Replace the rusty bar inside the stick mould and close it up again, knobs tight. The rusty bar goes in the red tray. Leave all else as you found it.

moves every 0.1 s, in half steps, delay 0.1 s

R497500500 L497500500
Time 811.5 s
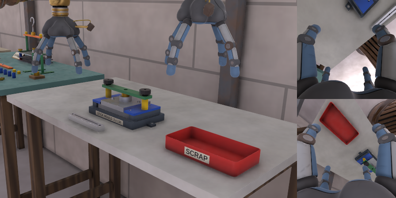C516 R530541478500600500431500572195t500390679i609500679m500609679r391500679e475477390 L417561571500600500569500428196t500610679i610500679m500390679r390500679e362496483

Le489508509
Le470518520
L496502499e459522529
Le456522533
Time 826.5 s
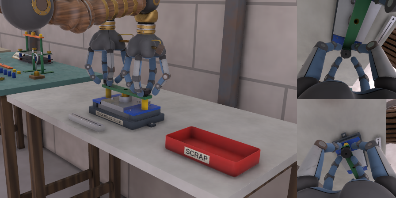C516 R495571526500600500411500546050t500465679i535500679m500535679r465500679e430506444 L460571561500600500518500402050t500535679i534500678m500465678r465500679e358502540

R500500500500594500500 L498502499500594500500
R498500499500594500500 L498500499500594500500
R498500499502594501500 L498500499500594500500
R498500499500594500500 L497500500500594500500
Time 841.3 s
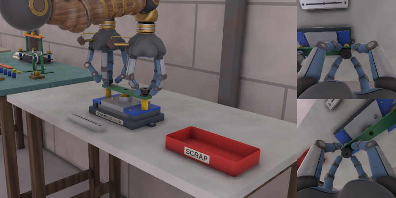C516 R494570526500600500571500570050t500465679i535500679m500534679r465500679e429506446 L461570561500600500401500514050t500535679i535500679m501466678r465500679e357501546

R498500499501594498500 L498500499500594500500
R498500499500594500500 L499500502500594500500
R498502499500594500500 L498500499500594500500
R498502499500594500500 L498500499500594500500
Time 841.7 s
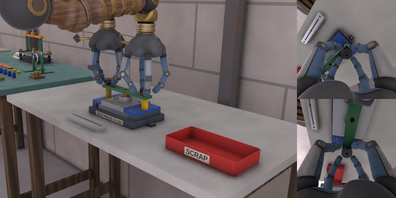C516 R495570526500600500600500505050t500465679i535500679m500534679r465500679e428506446 L461570561500600500435500576050t500535679i535500679m501466678r465500679e357499551

R498500499500594500500 L498500499500594500500
R498500499501594498500 L498500499500594500500
R498500499501594498500 L498500499500594500500e499488536
R498500499502592501500 L498500499500592500500
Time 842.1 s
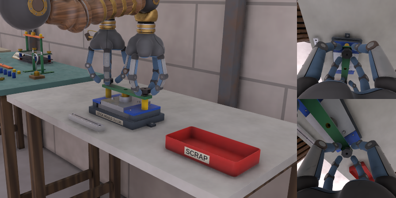C516 R495570526500600500578499437050t500465679i535500679m500534679r465500679e428506446 L461570561500600500503500600050t500535679i535500679m501466678r465500679e357498556

R498500499500586500500t500503500i497500500m500497500r503500500 L497500500500586500500t500496499i498500500m499502500r502500500
R498500499500556500500t500509500i491500500m500491500r509500500 L498500499498556499500t500491499i492500500m499507500r508500500
R498500499501522498500t500512500i488500500m500488500r512500500 L498500499498520499500t500488499i488500500m500511500r511500500
R498500499501502498500t500512500i487500500m500487500r513500500 Lt500489500i488500500m500511500r512500500
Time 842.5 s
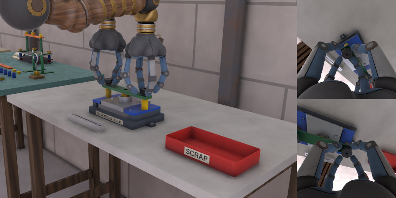C516 R495570526500600500529500404043t500469679i532500679m500531679r468500679e427506447 L461570561500600500559500581044t500531679i532500679m500468678r468500679e356495563

R497500498500490500500t500502499i490500499 L498500499500490500500t500497500i488500500m500512500r512500500
R497502498500456500500t500506496i492500495m500491495r508500495 L497502498500456500500t500497498i496500498m500503498r505500497
R497504498500422500500t500512492i484500489m500484489r515500489e508500496 L497504498500422500500t500492495i489500493m500510493r512501492
R497504500499406502500t500516491i479500486m500479486r520501486 L498504499500406500500t500486492i482499488m499516489r519501488
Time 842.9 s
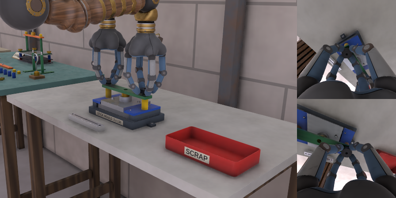C516 R495570526501600500540500408032t500473680i526500681m500525681r475500681e427506446 L461570561500600500548500588031t500527680i525501681m501476680r474500681e356496561

R498500499499404502500i479500488r519500489 L498500499500404500500t500485492i480499488m499518489r521501488
R497498498500404500500t500513493m499480489 L497500498500404500500t500486493i481499489m499518490
R497498498500406500500r518499490 L497498498500406500500
R498498499500406500500 L497498498500406500500t500487493
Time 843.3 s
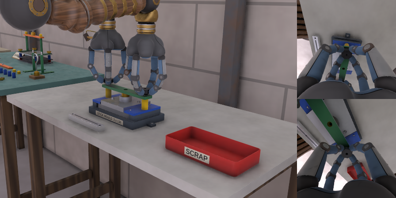C516 R495571526500600500591500458030t500475678i526500678m501525679r476501678e428506446 L461570561501600500478500597029t500525678i524500678m500476678r475500679e356499554

R497498500500406500500 L498500499500406500500
R496498499500406500500 L498500499499406502500
R496498499500406500500 L497498498499406502500
R497498500500406500500 L496498499500406500500
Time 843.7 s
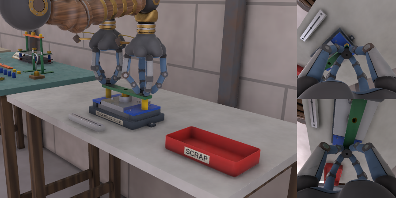C516 R495571526500600500596500529031t500475678i525500678m500526679r475501678e428506446 L461570561500600500419500558029t500525678i524500678m500476678r475499679e357500549

R496498499498406499500 L496498499500406500500
R496498499498404499500 L497498498500406500500
R496498499500404500500 L497498498500406500500e504500495
R497498498500406500500i481499490m501479488r519499490 L496498499500406500500i481501490r520503489
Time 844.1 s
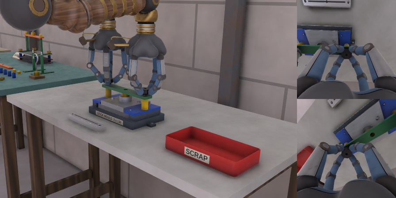C516 R495571526501600500560500580031t500475678i525500678m500525679r475500678e429506445 L461570561500600500400500498029t500524678i524500678m500475678r475499679e358501545

R496498499500406500500 L496498499500406500500
R496498499500406500500 L496498499500406500500
R496498499500406500500 L496498499500406500500
R496498499498406499500 L496498499500406500500
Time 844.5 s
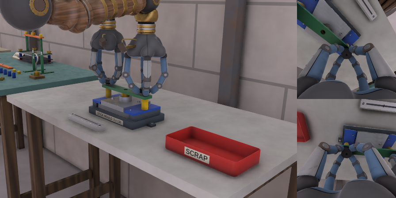C516 R495571526500600500482500598030t500475678i525500678m500525679r475500678e429506445 L461570561500600500433500426029t500524678i524500679m501475678r475499678e358501543

R496498499498406499500e511500495 L496498499500406500500
R497498498500406500500 L496498499500406500500i480500489m497519490r520504489
R497498498500406500500 L495498496500406500500
R497498498500406500500 L494498498500406500500
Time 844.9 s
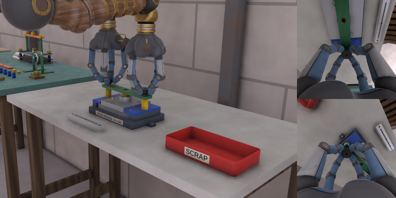C516 R495571526501600500427501569030t500475678i525500678m500525678r475500678e430506444 L461570561500600500490500401029t500524678i524500679m501476678r475499678e358502540

R497498498500406500500 L494498498500406500500
R497498498500406500500 L495498496500406500500
R497498498500406500500 L495498496500406500500
R497498498500406500500 L495498496500406500500
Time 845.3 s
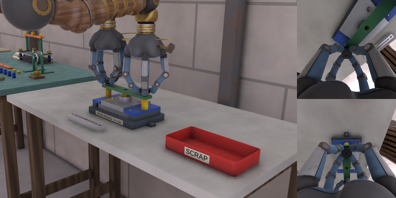C516 R495570526500600500400500494030t500475678i525499678m500525678r475500678e430506444 L461570561500600500566500425029t500525678i524501679m501476678r475500678e359502538

R497498498500422500500t500508497i489500495m500489495r511500495 L497498498500422500500t500493496i489499494m498510495r511502494
R497498498500458500500t500501500i499500500m500499500r501500500 L497498498500460500500t500499500i499500500m500501500r501500500
Rt500499500i501500500m500501500r499500500 L497500498500488500500t500501500i501500500m500499500r499500500
R497500498500498500500t500499499i501500499m500501499r499500499 L497500498t500501500i501500500m500498500r499500500
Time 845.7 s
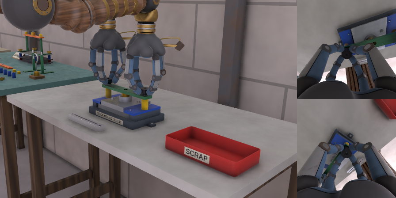C516 R495570526500600500418501443032t500474679i526499679m500525679r474499679e431506443 L461570561500600500595500469031t500526679i525501679m501476678r475500679e359502536

Rt500499499i501500499m500502499r498500499 Lt500501499i501499499m500498499r498500499
Rt500498500i502500500m500503500r498501500 Lt500502499i502499499m500497499r498500499
Rt500493500i507500500m500507500r492501500 L498500499t500507499i509499499m500492500r492500500
Rt500492499m500507500r493501500 Lt500507500i509499500
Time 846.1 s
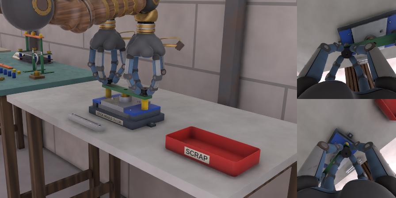C516 R495570526500600500418500442037t500471679i528499678m500528678r472499678e431506443 L460570561500600500595500470036t500529678i528501679m501473677r473500678e359502536

Rt500496500r495500500 Lt500504501i506499501m499494502
Lm499497501
R499500502500522500500m500501501 L498500499500522500500
R497500500500560500500i500501500 L498500499500560500500i499500500
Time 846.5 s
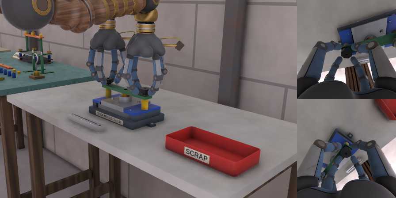C516 R495570526500600500418500442050t500465679i534499678m500534678r466500678e431506443 L461570561500600500595500470049t500535679i536500679m500466679r466500679e359502536

R498500499500586500500 L498500499500586500500
R498500499500594500500 L498500499500594500500e498498516
R498500499500594500500 L498500499500594500500
R498500499500594500500 L499500502500594500500
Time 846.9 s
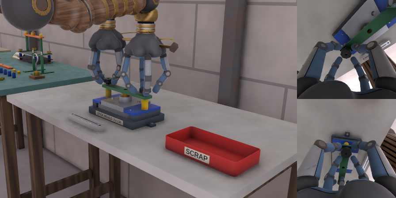C516 R495570526500600500400500496050t500465679i534500678m500535679r466500678e430506444 L461570561500600500564500423050t500535679i535500679m500465679r466500679e359502538

R498500499500594500500 L498500499500594500500
R498500499500594500500 L498500499500594500500
R498500499500594500500 L498500499500594500500
R498500499500594500500 L498500499500594500500
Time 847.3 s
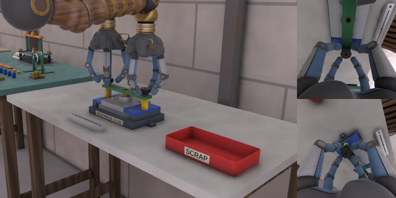C516 R495570526500600500423500564050t500465679i534500678m500535679r466500678e429506445 L461570561500600500496500400050t500535679i535500679m500465679r465500679e358502540

R500500500500594500500 L498500499500594500500
R500500500500594500500 L498500499500594500500
R498500499500594500500 L498500499500594500500
R498500499500594500500 L497502500500592500500e500494520
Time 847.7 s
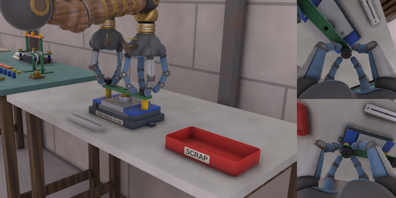C516 R495570526500600500485500599050t500465679i534500678m500535679r466500678e429506445 L461570561500600500430501428050t500535679i535500679m500465679r465500679e358502542

R497500500501594498500 L498500499500592500500
R498500499501594498500 L497500500500594500500
R498500499500594500500 L498500499500594500500
R498500499500594500500 L498500499500594500500
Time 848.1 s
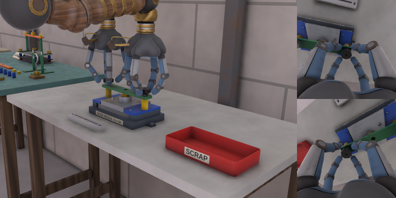C516 R495570526501600500555500584050t500465679i534500678m500535679r466500678e428506445 L460570561500600500400500492050t500535679i535500679m500465679r465500679e357501545

R498500499500594500500 L498500499500594500500
R498500499502592501500 L498500499500594500500
R498500499503594500500 L498500499500594500500
R498502499501594498500 L498500499500594500500e500494530
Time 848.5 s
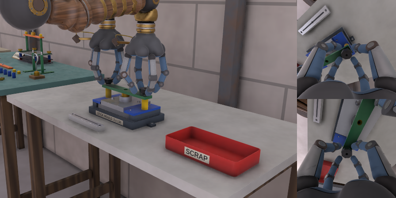C516 R495570526500600500596500526050t500465679i534500678m500535679r466500678e428506446 L461570561500600500420500561050t500535679i535500679m500465679r465500679e357500548

R498500499500594500500 L498500499500594500500
R498500499500594500500 L497502500500594500500
R498500499500594500500 L500500500500592500500
R498500499500594500500 L498500499500592500500
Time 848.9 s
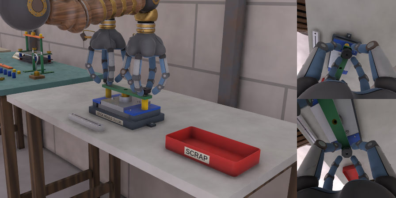C516 R495570526500600500593500464050t500465679i534500678m500535679r466500678e428506446 L461570561500600500472500596050t500535679i535500679m500465679r465500679e357499554

R498500499500594500500 L498500499500594500500
R497500500501592498500e504498495 L498500499500594500500
R498500499501592498500 L498500499500594500500
R500500497500594500500m500499500 L498500499498594499500t500499500i499500500
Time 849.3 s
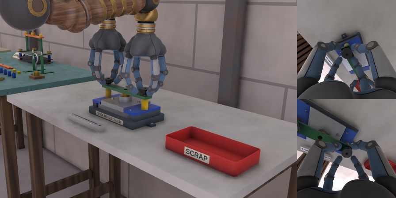C516 R494570526500600500538500407050t500465679i534500678m500535679r466500678e428506446 L461570561500600500551500586050t500535679i535500679m500465679r465500679e357496561

R497502500502570501500t500506500i495500501m500493500r505500501 L497500500498570499500t500494500i493500500m500506500r506500500
R497500500501534498500t500512500i489500501m500488500r511500501 L497500500500532500500t500488500i488500500m500511500r511500500
R498500499500508500500t500512500i488500500m500487500r512500500 Lt500488500i487500500m500512500r512500500
R500500497500496500500t500512500i486500499m500487499r514500499 L500500497500498500500t500487500i487500499m500513500r512500500
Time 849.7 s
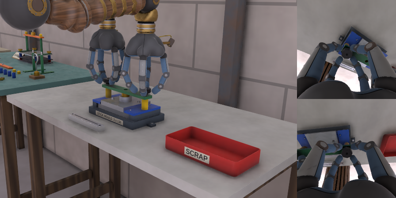C516 R495570526500600500487500401039t500471679i530500680m500529679r469500680e428506446 L460570561500600500586500550039t500528679i529500680m500470679r470500679e357493567

R497502498500470500500t500503497i494499496m500494496r504500497 L498500496500470500500t500497498i497500498m500505499r502500499
R497504498500434500500t500509493i487499491m501486491r512500492 L497502498498432499500t500492494i489501493m500509494r509501494
R497504498500412500500t500514491i479499487m501479487r519500488 L497504498498410499500t500487491i482501489m499516489r517501489
R498500499500406500500t500515492i478500488m501479488 L498502499500404500500t500483491i477500487m499520488r521501488
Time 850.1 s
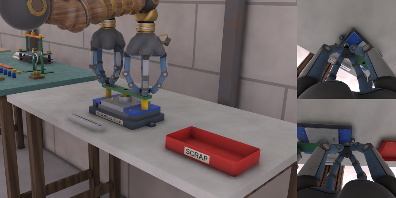C516 R495570526500600500512500401032t500474679i527500680m500525679r475500679e428506446 L461570561500600500572500570031t500526680i525500680m500476680r474500680e356495564

R498498499500404500500t500514493i479500489 L497500498502404501500i479500488
R498498499500404500500 L497498498502406501500
R498498499500406500500 L498498499500406500500
R497498500500406500500 L498500499500406500500e504506481
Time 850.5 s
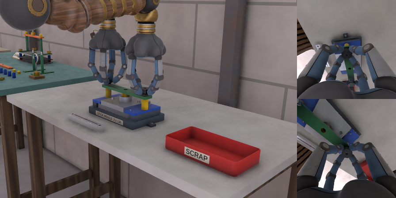C516 R495570526500600500575500434031t500475678i526500679m500525679r476500678e428506446 L461570561500600500507500600029t500525679i524499679m500476678r475500679e357498556

R497498500500406500500 L497500498500406500500
R497498500500406500500 L497498498500406500500
R497498500500406500500 L498498499500406500500
R497498500498406499500 L498500499500406500500
